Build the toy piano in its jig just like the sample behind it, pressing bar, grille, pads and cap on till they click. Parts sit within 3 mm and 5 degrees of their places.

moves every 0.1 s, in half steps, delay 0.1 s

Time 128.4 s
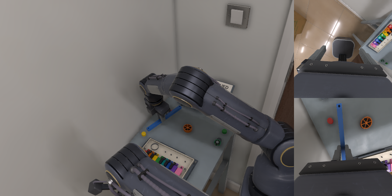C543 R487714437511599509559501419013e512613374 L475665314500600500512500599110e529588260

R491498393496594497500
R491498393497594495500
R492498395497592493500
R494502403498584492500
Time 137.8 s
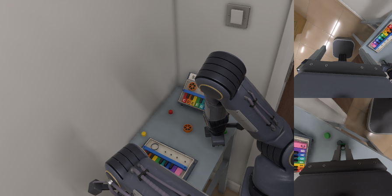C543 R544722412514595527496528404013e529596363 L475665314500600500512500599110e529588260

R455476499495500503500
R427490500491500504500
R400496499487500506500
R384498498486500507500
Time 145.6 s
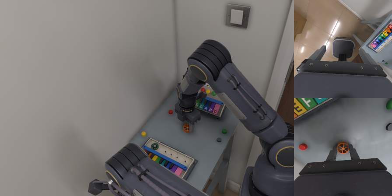C543 R515726435500600500563500422039e527604390 L475665314500600500512500599110e529588260

R501476497
R500464496
R492458493
R471464481
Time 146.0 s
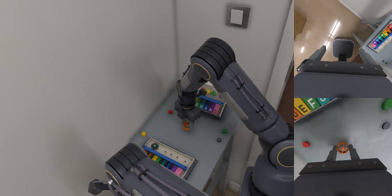C543 R515721434500600500563500422039e529601388 L475665314500600500512500599110e529588260

R446476466
R419488446500498500500
R400496435
R392498432501496502500
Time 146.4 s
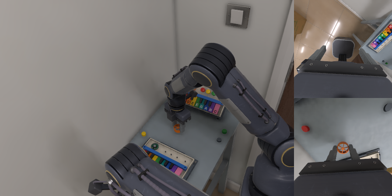C543 R502717426500600500563500423039e526600380 L475665314500600500512500599110e529588260

R395500433
R412502440498496501500
R429506454
R458508473
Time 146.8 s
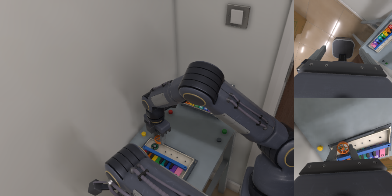C543 R480718413501600500565500424039e517606368 L475665314500600500512500599110e529588260

R483508488501500502500
hold
hold
hold
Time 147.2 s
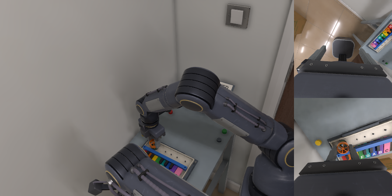C543 R478719411500600500565500424039e516608367 L475665314500600500512500599110e529588260

hold
R503504501
R504508503
R504512503e488512499
R503514501
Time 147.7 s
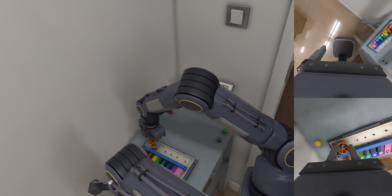C543 R478720411500600500565500424039e515608367 L475665314500600500512500599110e529588260

R502516499
R502516499
R501516497
R502516499
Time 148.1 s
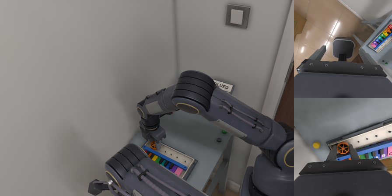C543 R478724412500600500565500424039e513610367 L475665314500600500512500599110e529588260

R502518499
R502522499
hold
hold
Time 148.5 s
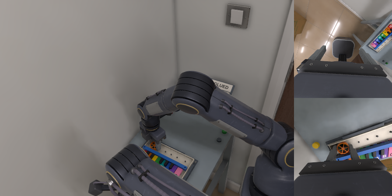C543 R478724411500600500565500424039e513611368 L476665314500600500513500599110e529588260

R502508499
R503500501
R503498501
hold
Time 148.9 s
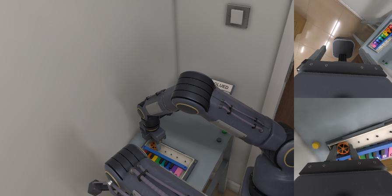C543 R478724411500600500565500424039e513611368 L475665314500600500512500599110e529588260

hold
hold
R502498499500500500510
R502498499500500500507
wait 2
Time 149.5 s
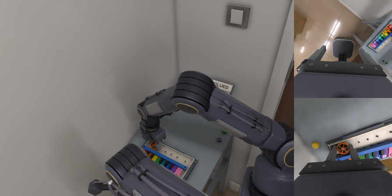C543 R478724411500600500565500424047e513611368 L475665314500600500512500599110e529588260

R502496499
R502488499
R502478499
R500466500500498500500
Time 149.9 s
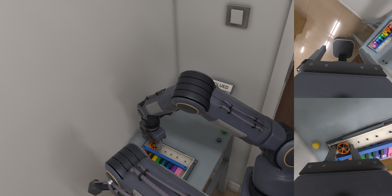C543 R478724412500600500565500424046e513610368 L475665314500600500512500599110e529588260

R501464502502494499500
R495470509505478502500
R488484517508460503500
R482494527512440503500
